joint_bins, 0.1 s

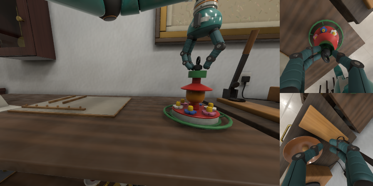R joints 131 66 -100 63 -56 68 134, 694 -243 159, 25 31 -92, 37 85 39, 15, tips 0 -17 145, 12 16 147, -12 16 147. L joints 130 46 -76 81 -74 99 -50, 538 48 184, -2 1 -100, -43 -90 0, 28, tips 0 23 146, 12 -22 146, -12 -22 146. Torso joints 366. Base. Head 31 10. Camera 172 48 145, 84 51 -17, 52 -85 0

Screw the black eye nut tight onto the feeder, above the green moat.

128 128 128 128 128 128 128 31 128 128 128 128 128 128 128 128 128 132 129 123 128 132 124 169 57 128 128 128 128 128 128 128 128 128 127 128 128 128 128 128
